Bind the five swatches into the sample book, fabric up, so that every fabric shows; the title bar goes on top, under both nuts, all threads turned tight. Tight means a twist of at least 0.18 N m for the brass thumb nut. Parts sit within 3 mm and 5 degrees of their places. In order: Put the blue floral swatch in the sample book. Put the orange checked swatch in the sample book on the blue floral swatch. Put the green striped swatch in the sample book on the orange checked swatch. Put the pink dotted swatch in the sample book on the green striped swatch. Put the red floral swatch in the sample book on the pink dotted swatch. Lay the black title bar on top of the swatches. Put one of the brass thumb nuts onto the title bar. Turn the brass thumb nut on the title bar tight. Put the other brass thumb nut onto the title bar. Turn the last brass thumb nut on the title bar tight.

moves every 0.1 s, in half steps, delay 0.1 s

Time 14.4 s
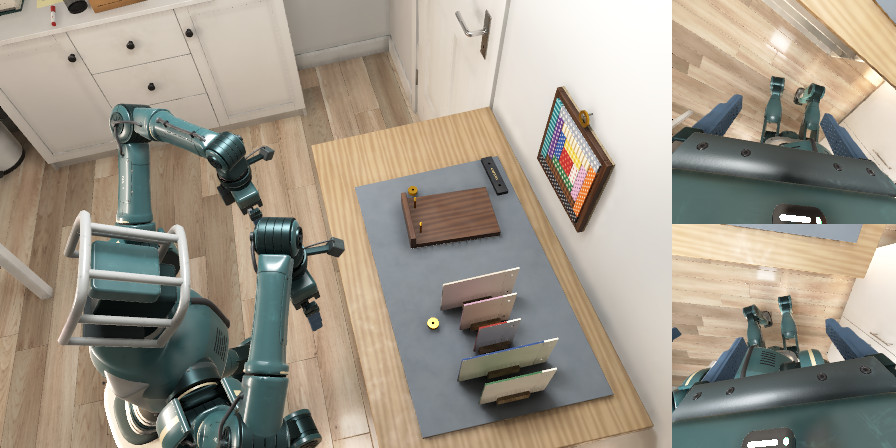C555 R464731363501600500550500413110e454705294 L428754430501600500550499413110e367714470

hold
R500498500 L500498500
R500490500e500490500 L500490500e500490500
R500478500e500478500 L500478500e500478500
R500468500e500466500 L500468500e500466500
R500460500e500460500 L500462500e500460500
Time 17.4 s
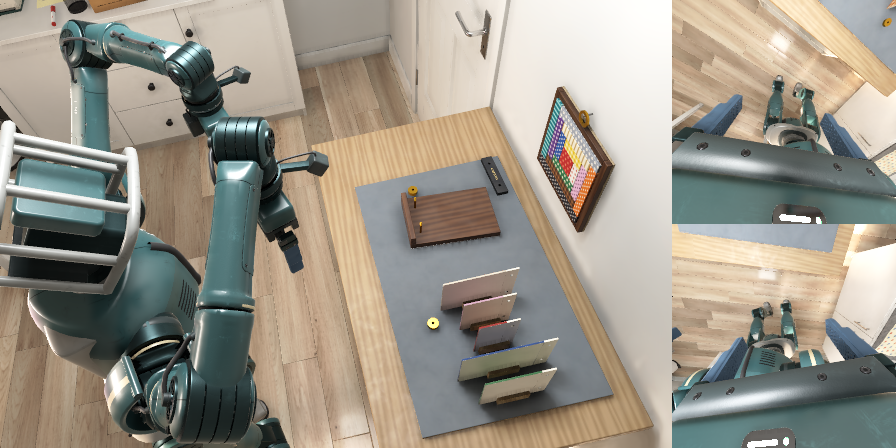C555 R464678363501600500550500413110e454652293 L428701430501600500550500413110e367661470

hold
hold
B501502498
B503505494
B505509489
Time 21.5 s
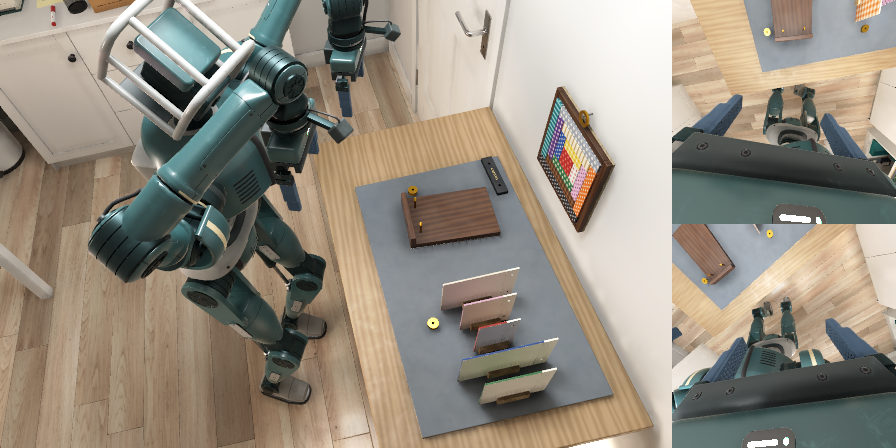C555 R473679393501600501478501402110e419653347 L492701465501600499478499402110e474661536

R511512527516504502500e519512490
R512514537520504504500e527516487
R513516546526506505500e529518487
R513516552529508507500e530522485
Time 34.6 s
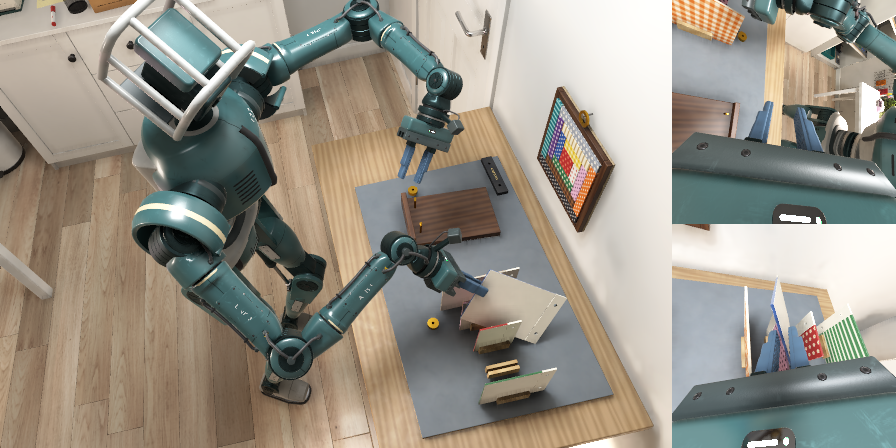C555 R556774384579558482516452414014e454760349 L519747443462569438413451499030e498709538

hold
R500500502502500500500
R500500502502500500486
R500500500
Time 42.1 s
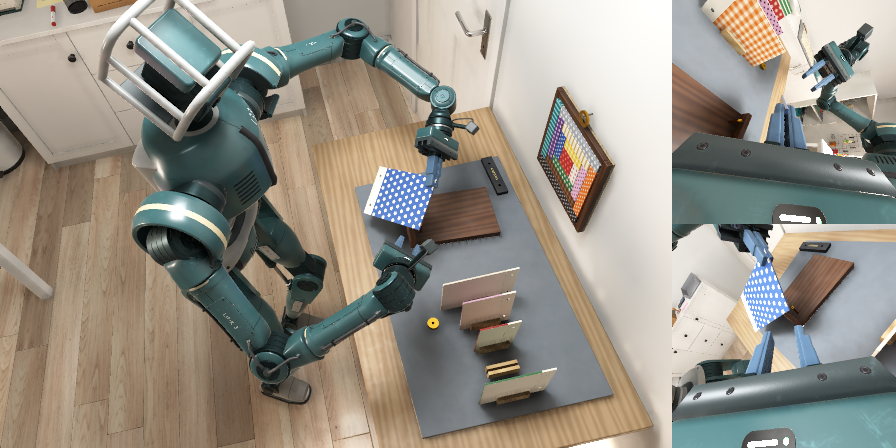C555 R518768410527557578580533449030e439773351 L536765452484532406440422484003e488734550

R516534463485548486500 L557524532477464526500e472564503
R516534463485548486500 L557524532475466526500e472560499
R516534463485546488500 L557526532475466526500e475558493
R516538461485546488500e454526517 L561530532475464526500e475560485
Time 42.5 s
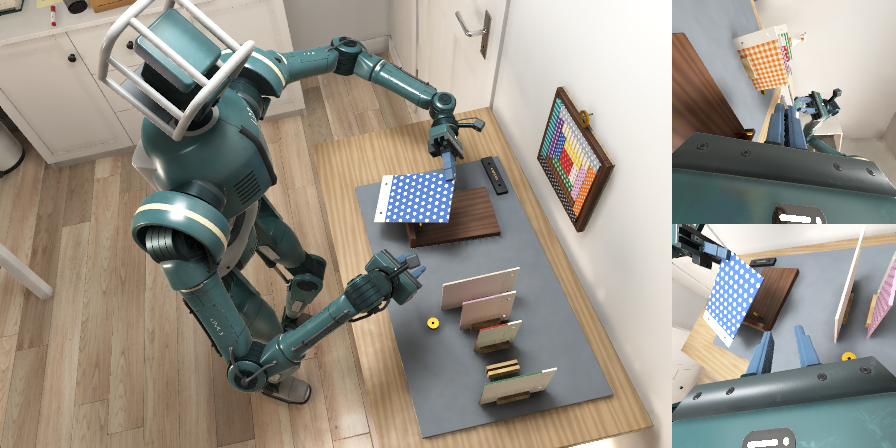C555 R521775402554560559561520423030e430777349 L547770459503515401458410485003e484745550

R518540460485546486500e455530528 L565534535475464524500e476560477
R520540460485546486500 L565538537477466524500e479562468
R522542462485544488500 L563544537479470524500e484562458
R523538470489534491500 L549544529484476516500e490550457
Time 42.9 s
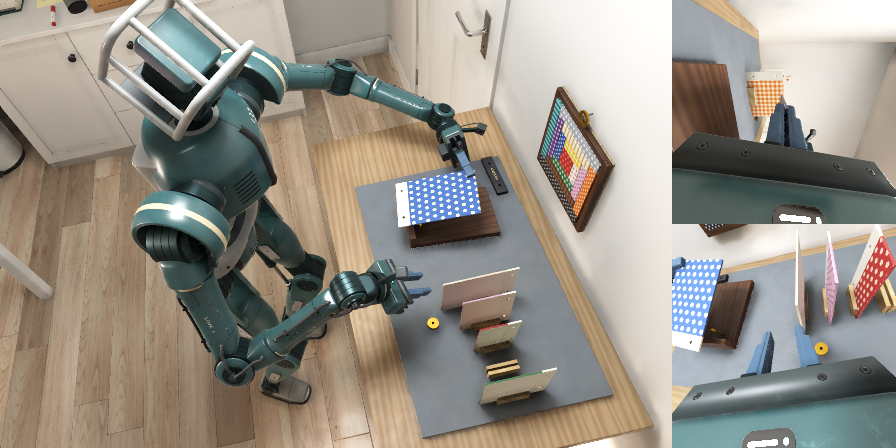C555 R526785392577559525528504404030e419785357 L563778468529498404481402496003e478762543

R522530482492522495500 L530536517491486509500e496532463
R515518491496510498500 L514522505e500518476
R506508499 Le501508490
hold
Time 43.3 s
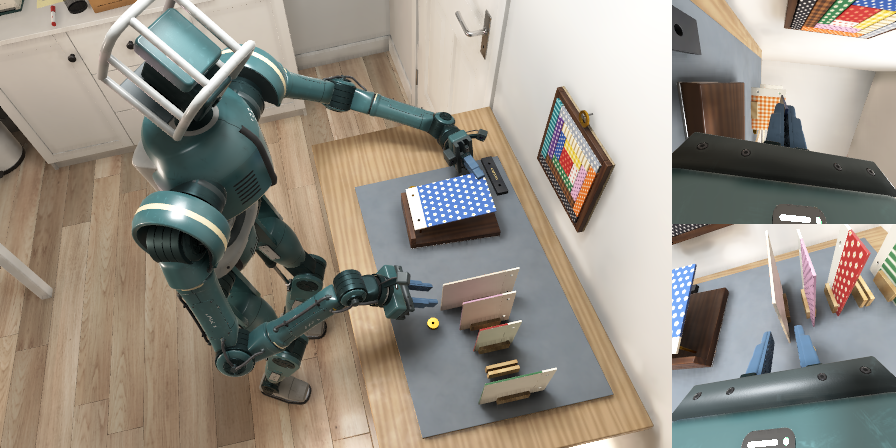C555 R529790390580557516519500402030e418787361 L568784470536496407485401499003e477766537

hold
hold
hold
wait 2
R510508501500502500494 L504502504500500498500
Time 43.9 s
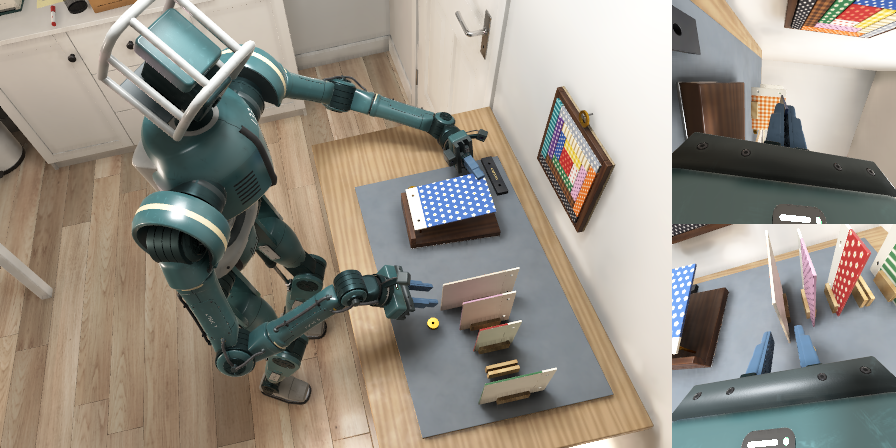C555 R529790390580557516519500402030e418787361 L568784470535496407485401498003e477766537

R522516504500502500484 L507504507498502496500
R535524508 L508506503e506506481
R541528508 L504510500500500500500e500510484
R535526508 L500512500e497510488
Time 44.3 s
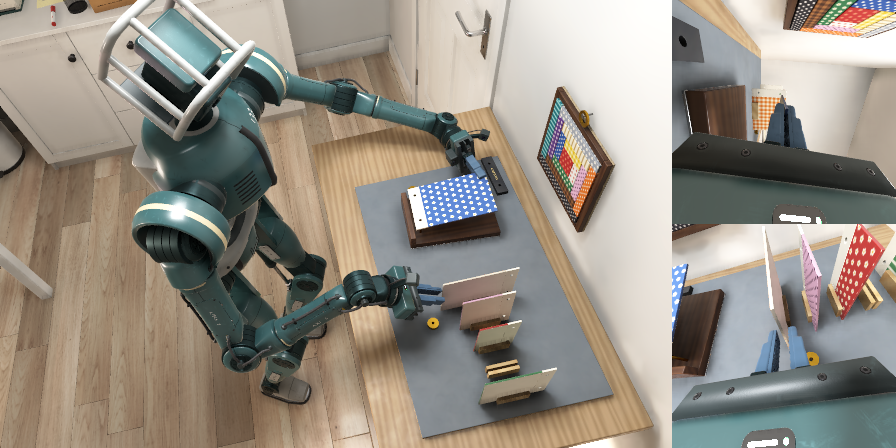C555 R536795391580558515518500402014e423787364 L569785471535495406483402499003e479767534

R525518507 L498512500e497508488
R514510501500502500500 L498512498e499508488
L500512500e501506488
L498510500
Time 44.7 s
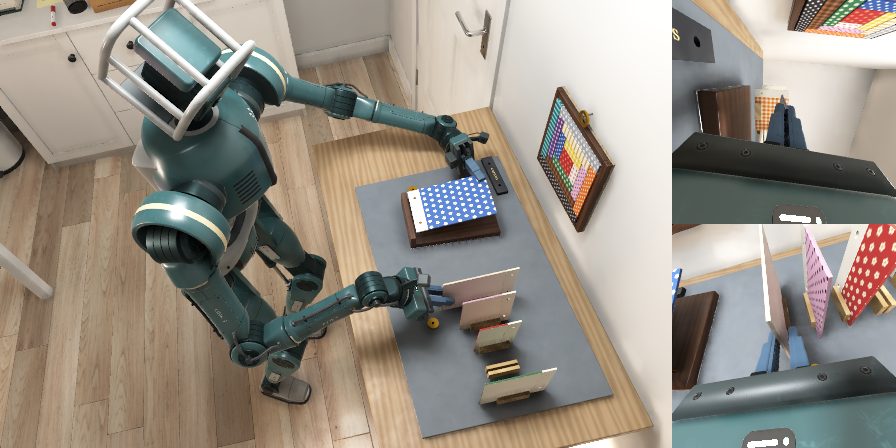C555 R540797392581557514517500402014e425787366 L569788471535495406483401499003e478769531

hold
hold
R498500500500500500486
hold
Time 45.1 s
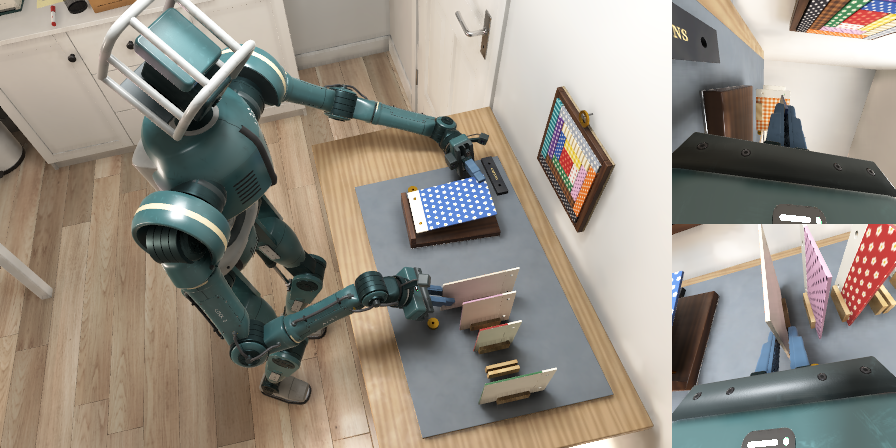C555 R539797392581557514517500402011e425787366 L569788471535495407483401499003e478769531

hold
hold
hold
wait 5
R500486498 L498514498
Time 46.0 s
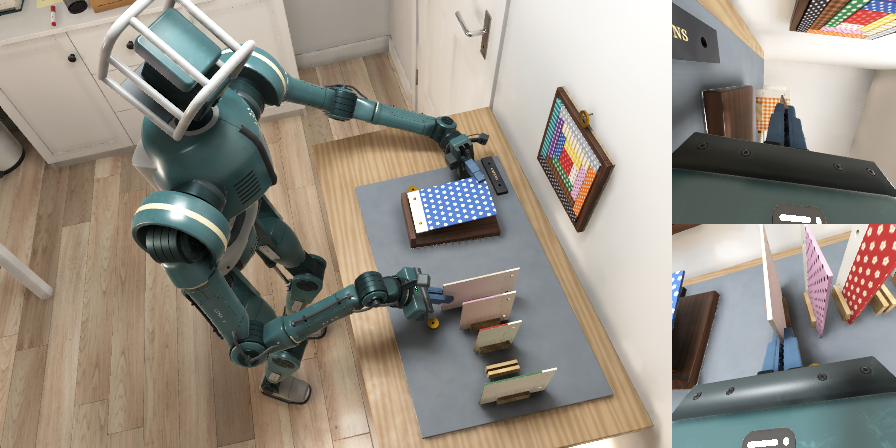C555 R539797392580557515518501402003e425787366 L569788471535495406483401499003e478769531

R500470500498500500500 L498526498502502502527e502510478
R498446502500492502500 L498526498511500509500e498504498
R495430506499484508500 L500522498522498518500e495490526
R488426515501470514500 L504516500528498521500e501480534
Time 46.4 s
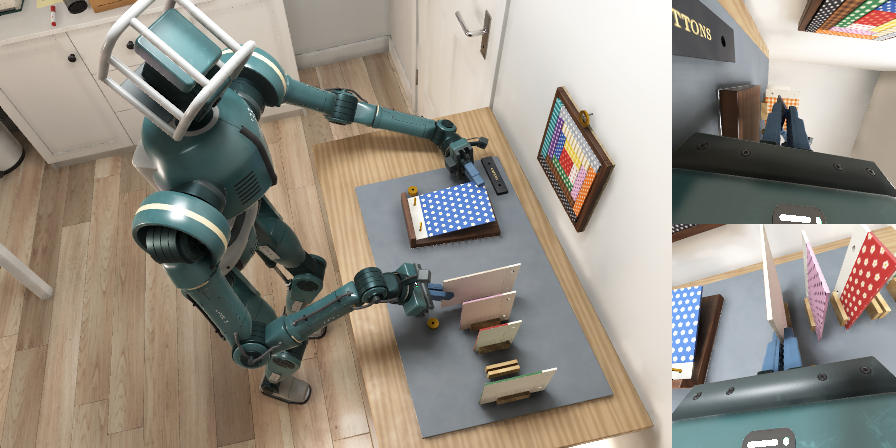C555 R539789392579559518521501402003e430784362 L569793471535502407488401493018e478769531

R480438522500460518500 L504516500530498523500
R475448526500456520500 L502516498530498523500
R471456531500454522500 L504516500526498523500
R466464533502454522500 L517510506518500516500
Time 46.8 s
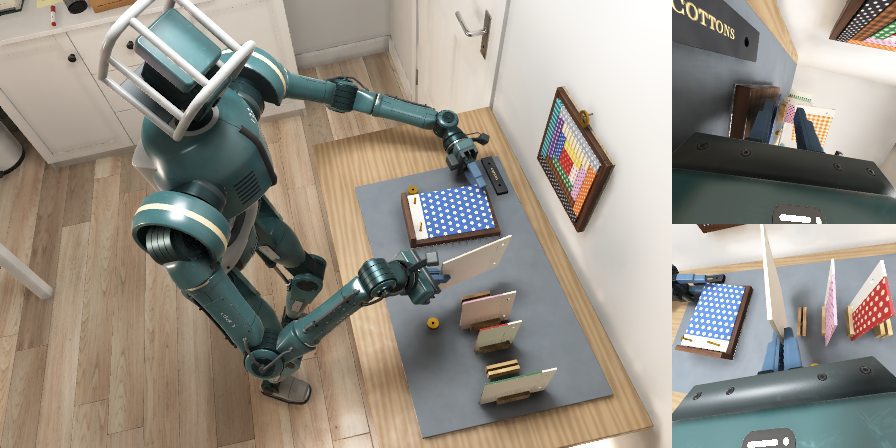C555 R535775398561569539549506413003e442774354 L570797470534529411506404471030e480763537

R464470535502456522500 L535502514509500507500
R464474537502456522500 L540480522504500502500
R464476539502456520500 L532456525502504500500
R462480538500456520500 L497434506503516490500
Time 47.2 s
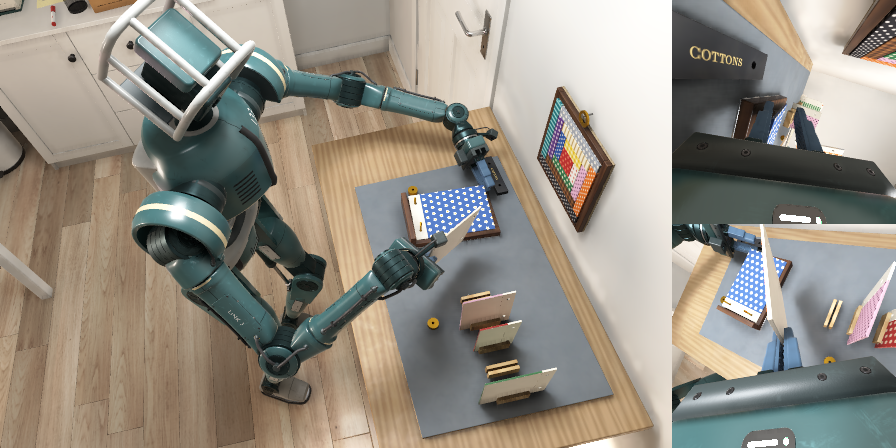C555 R528769404536576555571516432003e449768353 L576796473533537413511407465030e486760534

R462484540500456522500e543466512 L460422482506530481500
R461488542502456522500e540458504 L441422470508540477500
R461492544502456522500e538454500 L435432465511544475500
R461496546500456522500e540454506 L435440465509544475500
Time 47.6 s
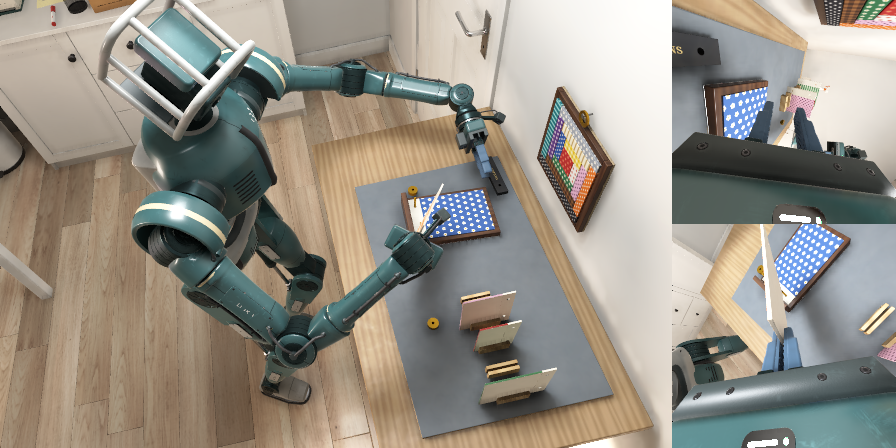C555 R518765415498578562588531463003e460758355 L568778470516539409489409459030e487753540

R461498548500456520500e539456514 L435444467509544475500
R464502553502458520500e538460524 L437448469509544473500
R468506553502464518500e535464530 L439450468509544473500
R479508544501476512500e526472523 L441452470511546475500
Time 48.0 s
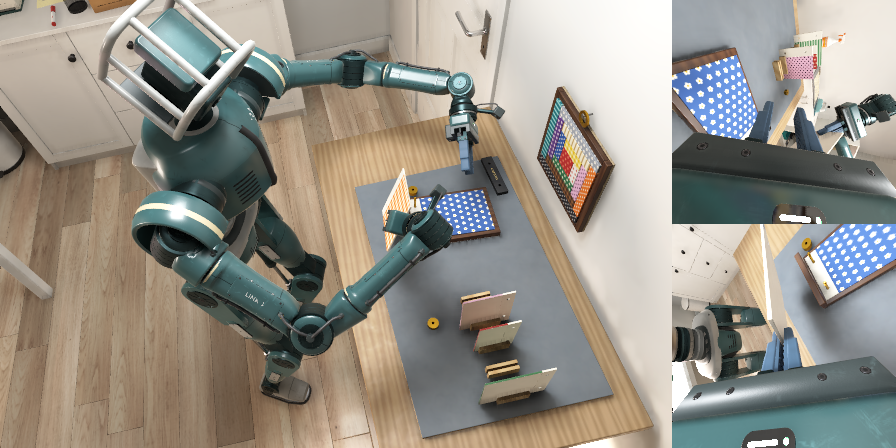C555 R511765425469576557589544490003e467751358 L555768464497544410461417461030e488749542

R489508529499488506500e515478510 L439452470511546475500
R495506514e506490501 L437454467509544475500
L437454467509544475500
R500500500 L433452465511544475500e522470482
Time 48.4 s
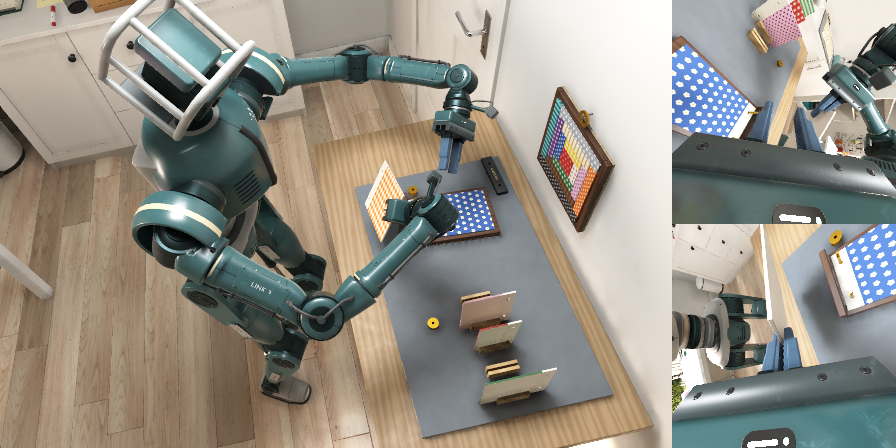C555 R507767432458574553587549501003e471746361 L539757456475555420431432475030e493743539

L429452463511544475500e524468478
L428456458508540477500e523476474
L432464459506532481500e521480472
L449480467505520488500
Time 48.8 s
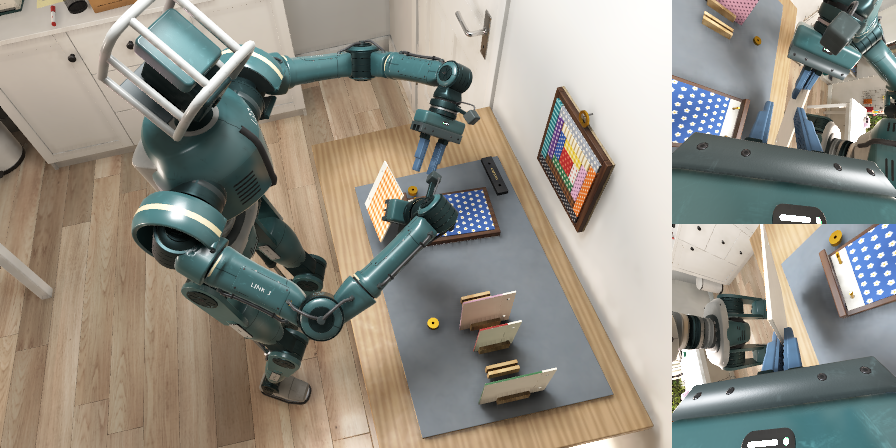C555 R508767432458574553587549501003e471746361 L524747447464567435415448494030e498737534

L470494477502508496500
L487500487
hold
hold
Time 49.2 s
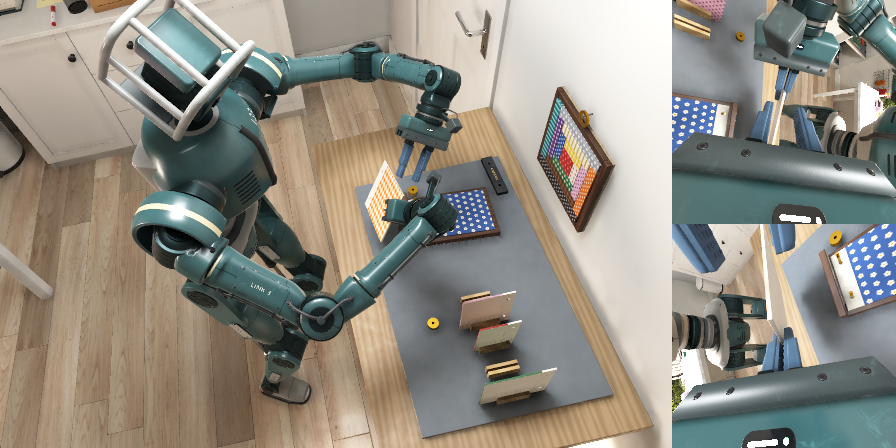C555 R508767432458574553587549501003e471746361 L518745443462569439413451499030e498737532

L500500500
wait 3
L495510493500500500494
L490524483500500498484
L483536472500498498500
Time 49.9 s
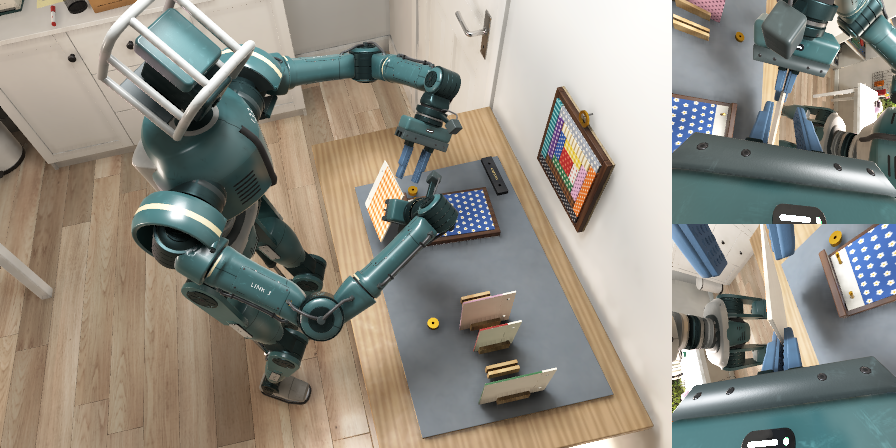C555 R508767432458574553587549500003e471746361 L517747442462569438413451499020e498738531

L479542468502498498500
L481534470
L486524478
R500500500502500500500 L493514489
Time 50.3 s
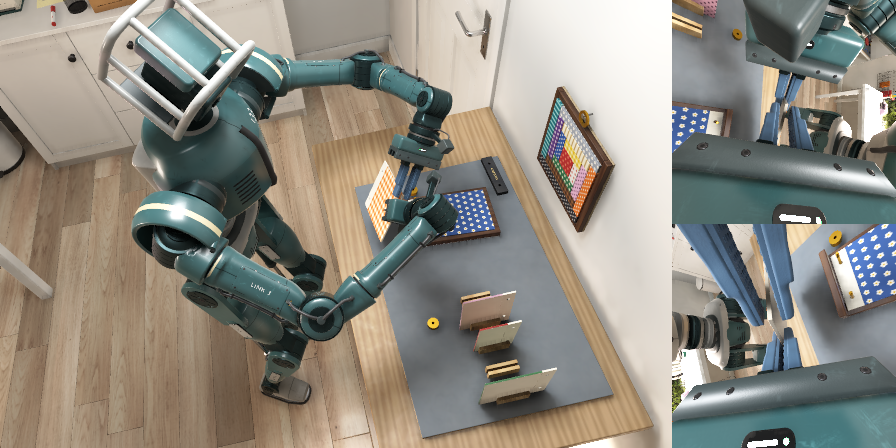C555 R508767432458574553587549500003e471746361 L513755435463570439412452498014e498742529

hold
hold
L500498500500500500486
hold
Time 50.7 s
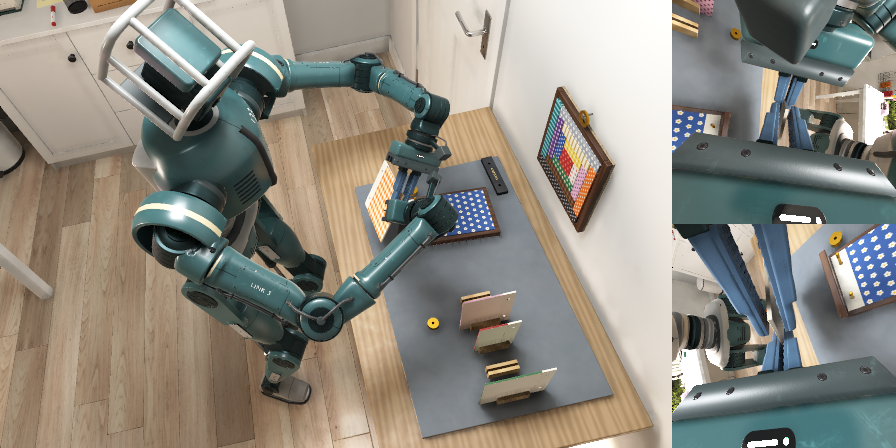C555 R508767432458573553587549501003e471746361 L513756434463570439412452498013e498743529

hold
L500500500
hold
hold
R500500500500500500519
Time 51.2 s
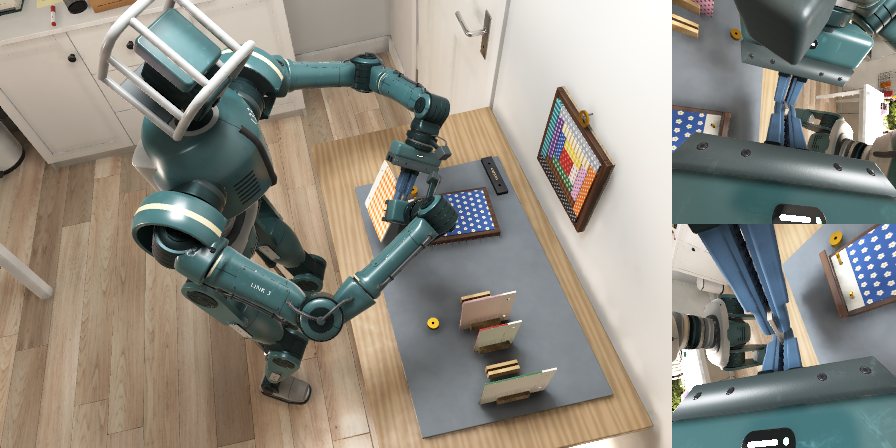C555 R507767432458573553587549501003e471746361 L513756434463570439412452498003e498743529

hold
hold
hold
hold
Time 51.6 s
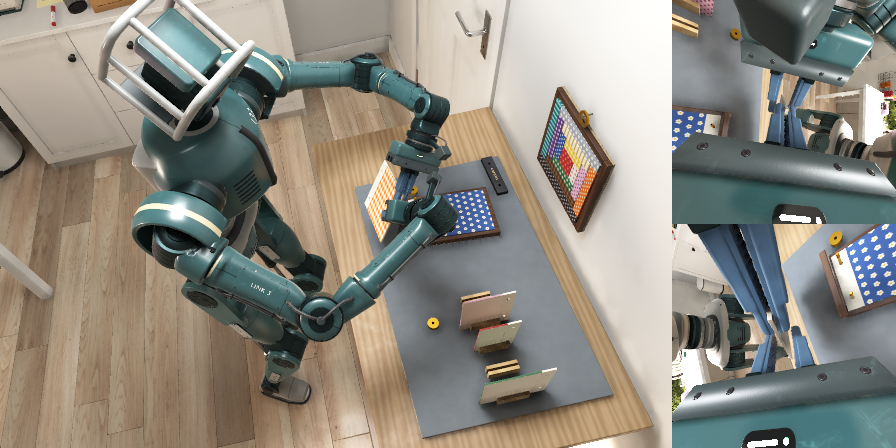C555 R508767432458573553587549501022e471746361 L513756434463570439412452498003e498743529

hold
R504494496500500500508 L503502506498496502500
R509482489e507472489 L508506519493492505500
R519470472500502498500e506462479 L521514534489484511500
R531460449498508496500e501464474 L540522544482474518500
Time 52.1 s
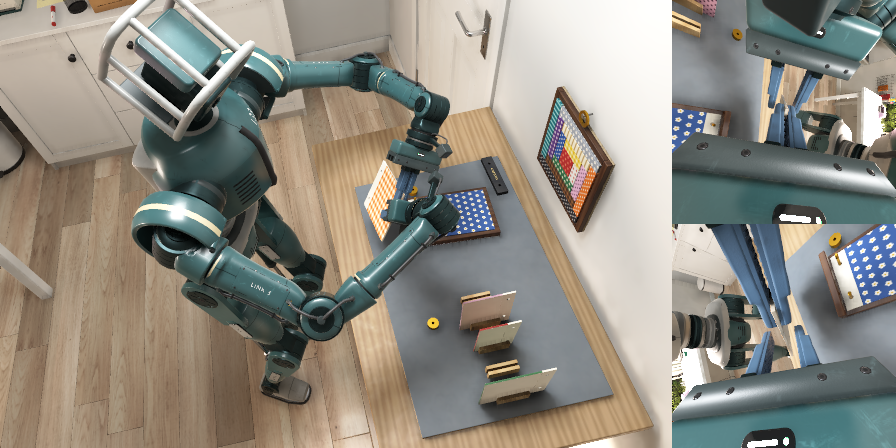C555 R509764430458574553587549501030e472741359 L514757437464567435414449495003e495745534

R538470427499518492500e486478458 L553528548475466526500
R535496411499530486500e463498434 L556528546473464527500
R530520403500540482500e442514420 L556526540475462528500
R530528399500544478500 L557524536475460528500
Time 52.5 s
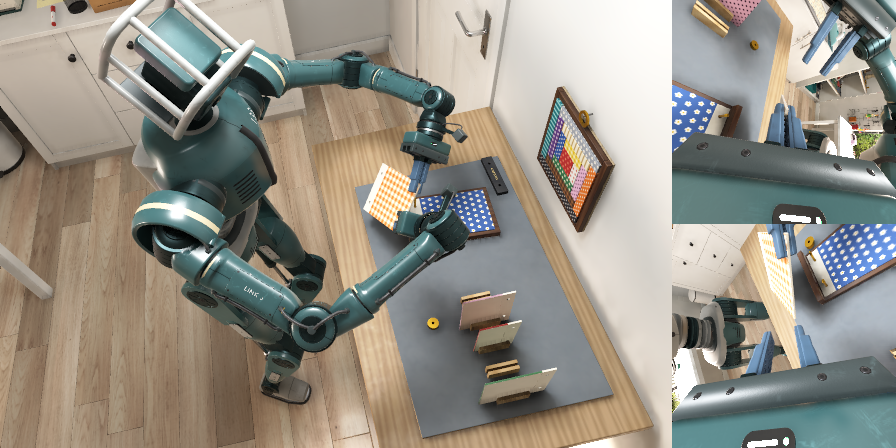C555 R516760416471576558589543488030e468739350 L524762446471549418425435487003e487750542

R530532403498546478500 L557526536473460527500
R529532409498548478500 L557526536473462527500
R529530411500548476500 L557526534473462527500
R529530411500548476500 L557528534473462525500
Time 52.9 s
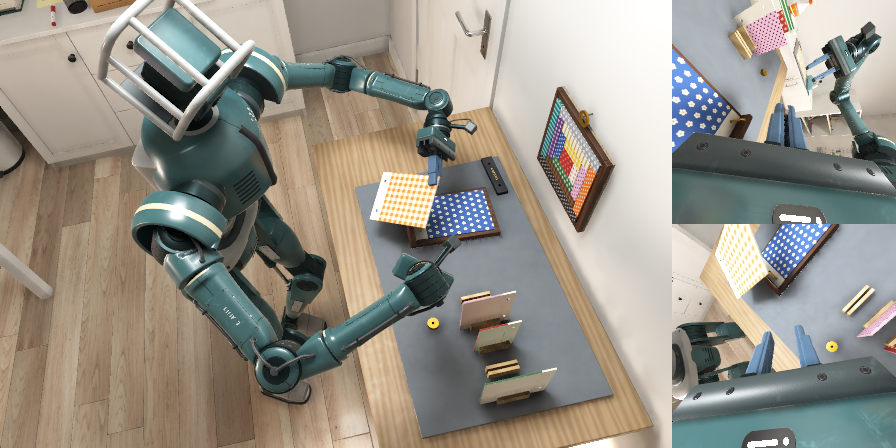C555 R524767391511578561584526452030e447744331 L538768456492524403449416483003e477759546

R529532411498550476500 L559532536475462528500e474530497
R527532410498550478500 L562534539475462528500e477528492
R527532408500548478500 L564540541475462526500
R530532405500548476500 L564548541475464526500e482544464
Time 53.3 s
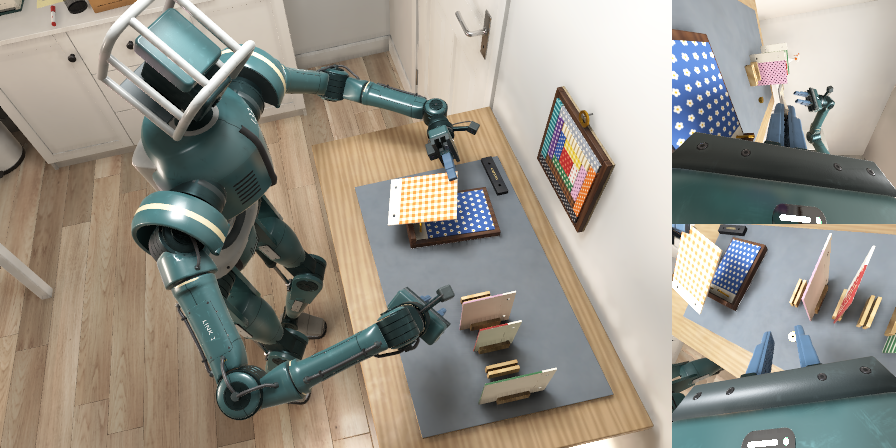C555 R529773373542575552567513427030e435746325 L550774463514507401469406489003e473764545

R530536401498548476500 L553548534480472520500e488540461
R532536399498546478500 L532540519489484511500
R532540401500542480500 L515524510495492506500
R534542405500538482500 L506510503
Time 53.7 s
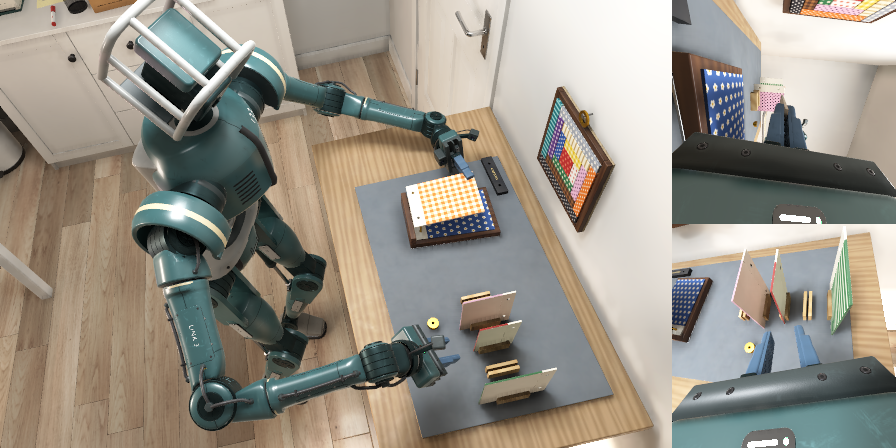C555 R536781351570565531538503407030e423748322 L561783470534496406484401498003e470772538

R532536425499528486500
R527528454499514492500
R518518480
hold
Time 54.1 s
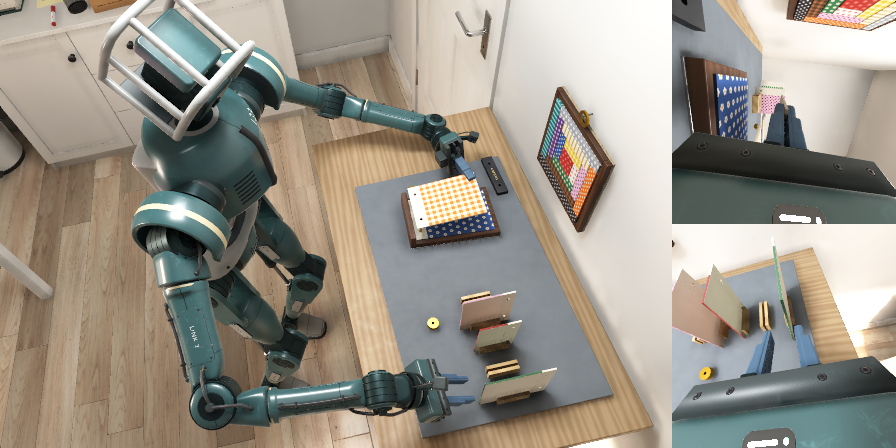C555 R543789334581557515518500402030e423753324 L562785471536496407485401499003e470772537

R502502500
hold
hold
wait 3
R510506501500500500494 L500502498500502498500
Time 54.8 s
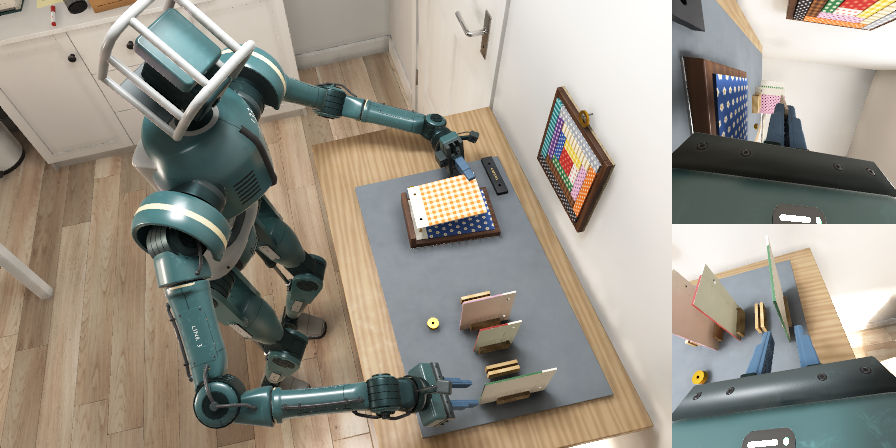C555 R543790334581557515518500402030e424753324 L562785471535496407485401499003e470772537

R522512502500500500484 L500506496501504494500
R534520505 L500510496
R541526508 L500508498
R536524506 L500510500
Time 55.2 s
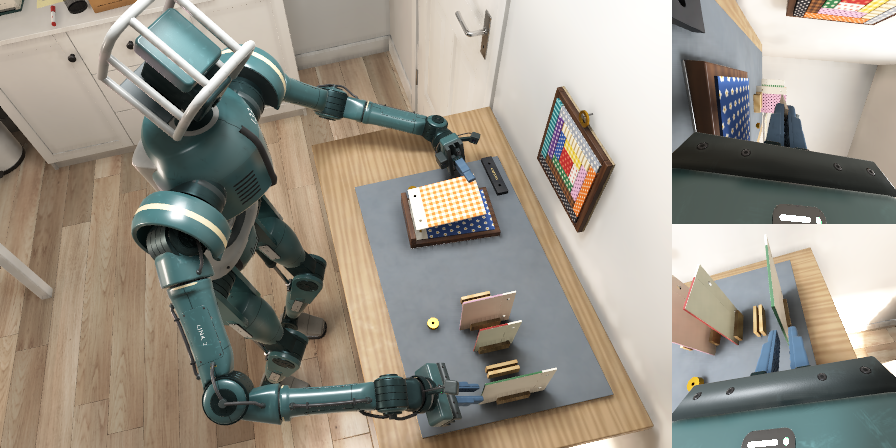C555 R548793335581557515518500402014e428755327 L562786470534495406482402499003e471772535

R526516503 L500512500
R512508501500500500500 L500512500
L500512500
hold
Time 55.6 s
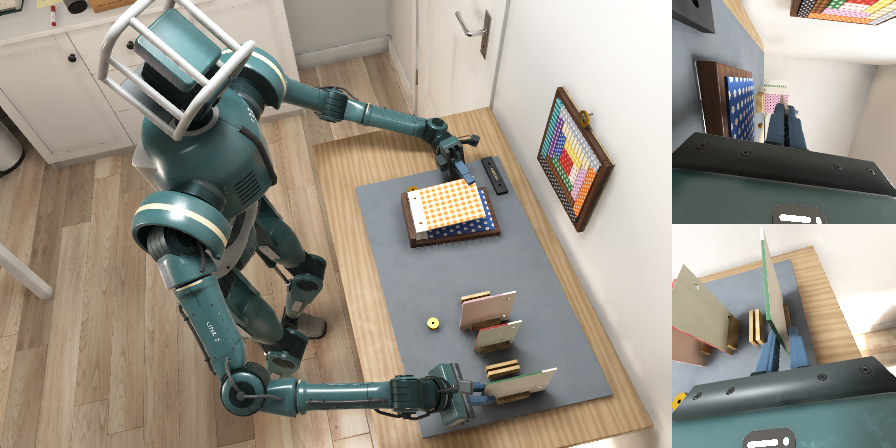C555 R553796336581557515518500402014e434757331 L562789470534495406482402499003e472773534

hold
hold
R500500500500500500486
hold
